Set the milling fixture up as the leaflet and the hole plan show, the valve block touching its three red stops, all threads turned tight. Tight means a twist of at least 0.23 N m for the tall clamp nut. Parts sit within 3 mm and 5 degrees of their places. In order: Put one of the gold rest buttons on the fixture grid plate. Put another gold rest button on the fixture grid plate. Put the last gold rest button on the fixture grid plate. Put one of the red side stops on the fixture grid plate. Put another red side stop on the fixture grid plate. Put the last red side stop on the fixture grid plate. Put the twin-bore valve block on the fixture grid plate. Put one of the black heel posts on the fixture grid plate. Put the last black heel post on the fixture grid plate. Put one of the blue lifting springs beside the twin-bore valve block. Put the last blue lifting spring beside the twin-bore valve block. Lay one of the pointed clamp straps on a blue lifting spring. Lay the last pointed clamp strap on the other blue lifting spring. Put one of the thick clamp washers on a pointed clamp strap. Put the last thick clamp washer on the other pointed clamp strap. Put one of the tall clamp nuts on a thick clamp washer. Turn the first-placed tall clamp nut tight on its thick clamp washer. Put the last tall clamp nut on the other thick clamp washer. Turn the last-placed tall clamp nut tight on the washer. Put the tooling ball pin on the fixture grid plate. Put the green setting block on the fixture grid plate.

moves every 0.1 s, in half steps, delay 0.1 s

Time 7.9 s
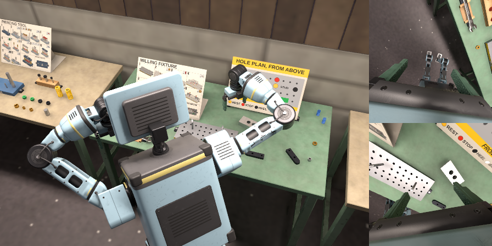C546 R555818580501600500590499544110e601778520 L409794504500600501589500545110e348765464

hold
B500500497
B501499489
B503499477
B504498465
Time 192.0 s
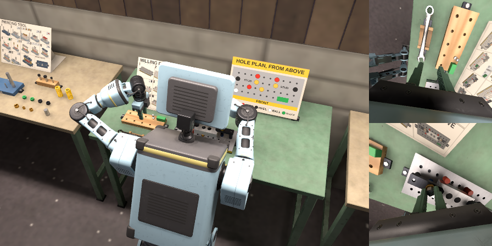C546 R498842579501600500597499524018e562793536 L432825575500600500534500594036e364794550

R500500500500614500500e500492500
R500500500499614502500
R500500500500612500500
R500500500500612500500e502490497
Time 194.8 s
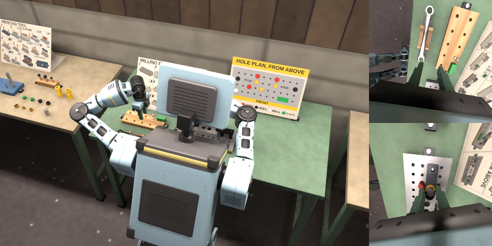C546 R498842579500600500491500600027e562795536 L432825575500600500534500594036e364795550

R500502500500398500500
R500500500502436501500e503498499
R500500500502484501473
R500500500500540500500
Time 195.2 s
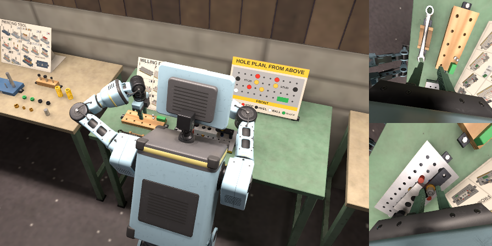C546 R498842579500600500438500579026e562796536 L432825575500600500534500594036e364794550

R500500500498584499500
R500500500500606500500
R500500500500610500500e500494500
R500500500500610500500
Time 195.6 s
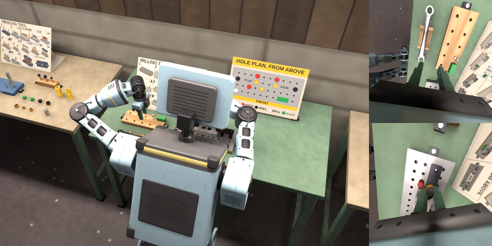C546 R498842579500600500494500600016e562796536 L432825575500600500534500594036e364794550

R500500500500610500500
R500500500500608500500e497492501
R500500500498608499500
R500500500499608502500
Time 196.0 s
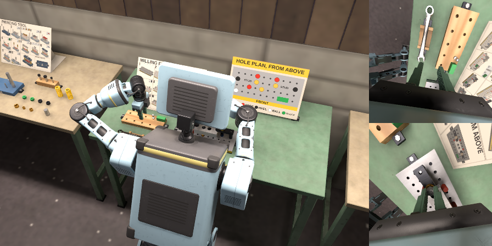C546 R498842579501600500568499573016e562795536 L432825575500600500534500594036e364795550

R500500500499608502500e500492500
R500500500500610500500
R500500500500610500500
R500500500500608500500e497492501
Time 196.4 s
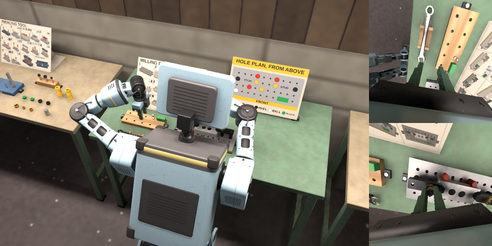C546 R498842579501600500600499501016e562793536 L432825575500600500534500594036e364794550

R500500500499608502500
R500500500499608502500
R500500500500610500500e500492500
R500500500500610500500
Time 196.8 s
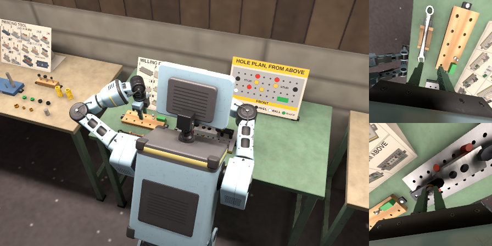C546 R498842579500600500570500429016e562792536 L432825575500600500534500594036e364794550

R500500500499608502500e498490499
R500500500499608502500
R500500500500602500500
R500500500500564500500
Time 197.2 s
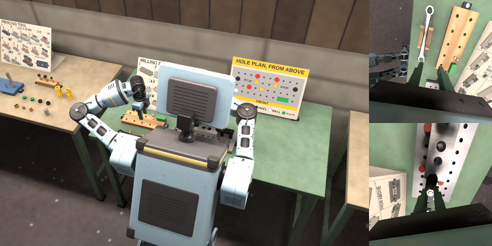C546 R498842579500600500498500400016e562790535 L432825575500600500534500594036e364794550

R500500500500524500500
hold
hold
R500500500500452500511e501496498
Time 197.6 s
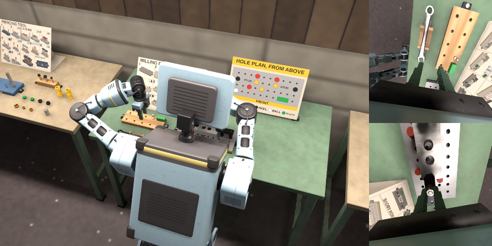C546 R498842579500600500478500402016e562790535 L432825575500600500534500594036e364794550

R500500500500406500500
R500500500500388500500
R500500500500388500500e501512503
R500500500500388500500
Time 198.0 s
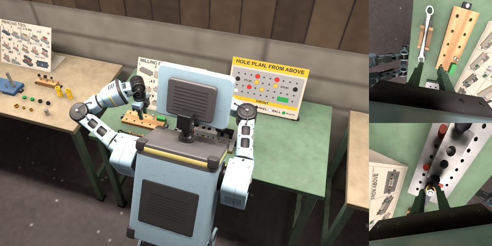C546 R498842579500600500542500409027e562791535 L432825575500600500534500594036e364795550

R500500500500388500500e499504502
R500502500500386500500
R500500500500386500500
R500500500500388500500e500502500
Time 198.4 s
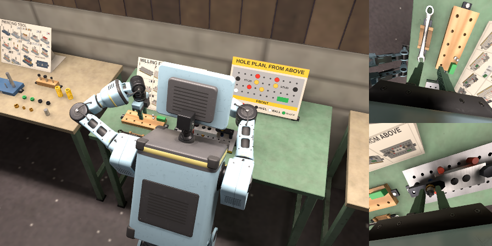C546 R498842579500600500596500471027e562792536 L432825575500600500534500594036e364795550

R500500500500388500500
R500500500500388500500
R500500500500388500500
R500500500502388501500e499500502
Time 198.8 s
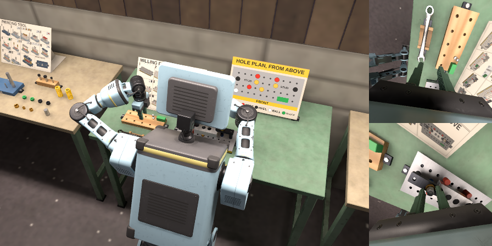C546 R498842579500600500586500551027e562794536 L432825575500600500534500594036e364794550

R500500500502386501500
R500500500500386500500
R500500500500388500500
R500500500500388500500e500502500
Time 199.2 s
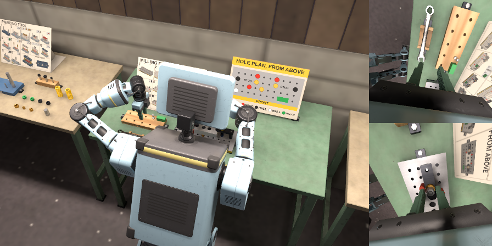C546 R498842579500600499520500598027e562795536 L432825575500600500534500594036e364795550

R500500500502388501500
R500500500502386501500e500498500
R500500500501394498500
R500500500501432498500
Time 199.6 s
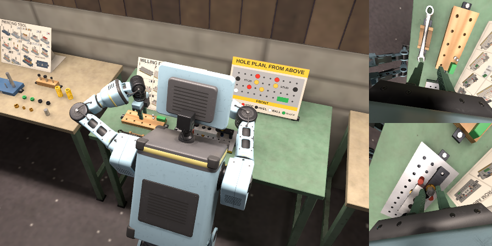C546 R498842579500600500441500581027e562796536 L432825575500600500534500594036e364794550

R500502500500484500473
R500500500500544500500
R500500500500588500500
R500500500500608500500e500494500
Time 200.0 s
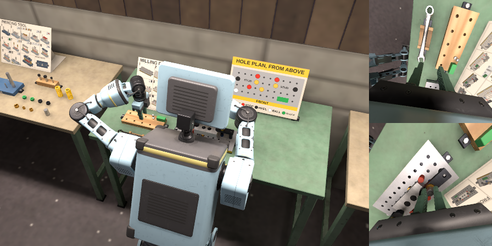C546 R498842579501600500443500582016e562796536 L432825575500600500534500594036e363794550

R500500500500614500500
R500500500500614500500
R500500500500614500500e501490498
R500500500500612500500
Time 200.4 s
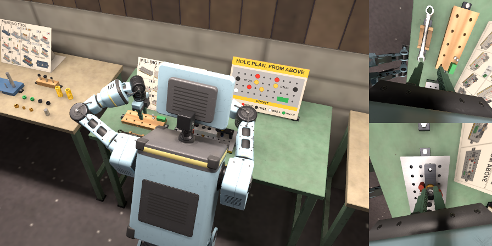C546 R498842579501600500523500597016e562796536 L432825575500600500534500594036e364795550

R500500500500612500500
R500500500500614500500
R500500500500612500500e501490498
R500500500499612502500
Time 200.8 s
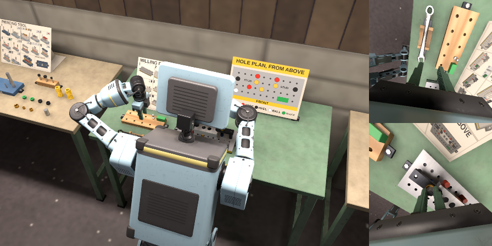C546 R498842579501600500588499548016e562795536 L432825575500600500534500594036e363794550

R500500500499612502500
R500500500500614500500
R500500500500612500500e501490498
R500500500499612502500
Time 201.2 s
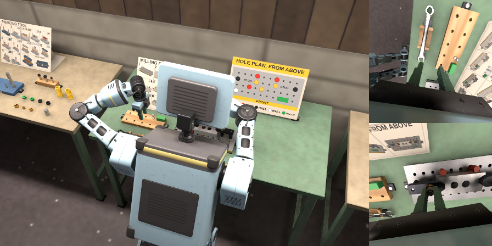C546 R498842579501600500594499467016e562793536 L432825575500600500534500594036e363794550

R500500500499614502500
R500500500500612500500e500492500
R500500500500612500500
R500500500500612500500e499488497
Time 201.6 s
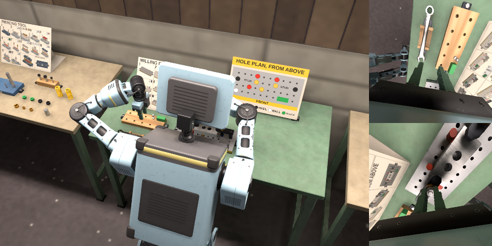C546 R498842579501600500540500408016e562791535 L432825575500600500534500594036e364794550

R500500500500606500500
R500500500500568500500
hold
R500500500500504500500
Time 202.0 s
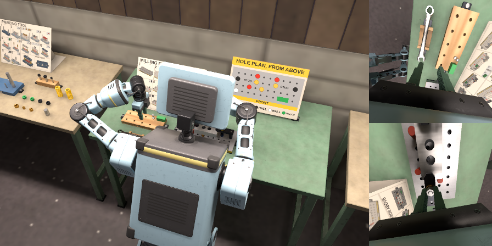C546 R498842579501600500480500402016e562790535 L432825575500600500534500594036e364795550

hold
R500500500500492500511
R500500500500454500500
R500500500500412500500e503504499
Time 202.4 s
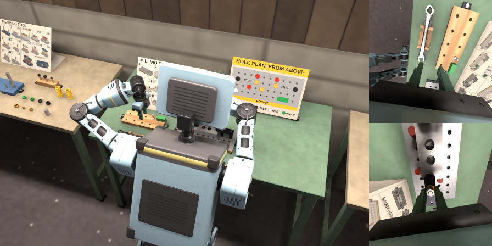C546 R498842579501600500485500401026e562790535 L432825575500600500534500594036e364795550

R500500500500392500500
R500500500500388500500
R500502500500386500500e502508501
R500500500500386500500
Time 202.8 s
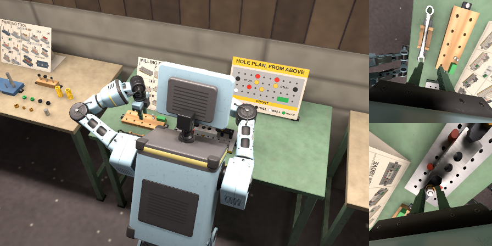C546 R498842579500600500560500420027e562792536 L432825575500600500534500594036e364794550

R500498500500388500500
R500500500500388500500e499508502
R500500500500386500500
R500500500500386500500e500502500
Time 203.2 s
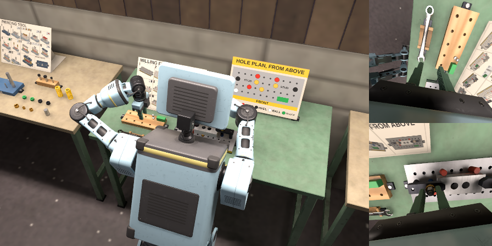C546 R498842579501600500600499491027e562793536 L432825575500600500534500594036e364795550

R500500500500388500500
R500500500500388500500
R500502500500388500500e500502500
R500500500502386501500
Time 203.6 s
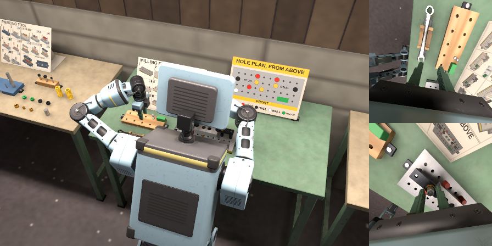C546 R498842579501600500573500568027e562795536 L432825575500600500534500594036e364795550

R500498500502386501500
R500500500500388500500
R500500500500388500500e497498501
R500502500500386500500
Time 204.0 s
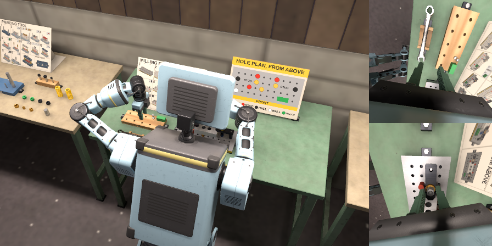C546 R498842579500600500499500600027e562796536 L432825575500600500534500594036e364795550

R500500500500386500500
R500502500500396500500
R500498500502434501500
R500500500502482501473
